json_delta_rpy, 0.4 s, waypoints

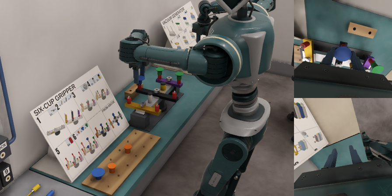R 325 -419 172, 0 -1 -100, -98 17 0, 39. L 474 0 139, 0 0 -100, 0 -100 0, 48. Base. Camera -351 1486 1027, 40 -76 -50, -88 -47 0

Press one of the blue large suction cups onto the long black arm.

{"right": {"position": {"x": 0.1, "y": 0.1, "z": 0.2}}, "left": {"position": {"x": -0.7, "y": -0.5, "z": -9.0}, "rotation": {"roll": 0.0, "pitch": 0.1, "yaw": 0.0}, "grip": 0.34}}
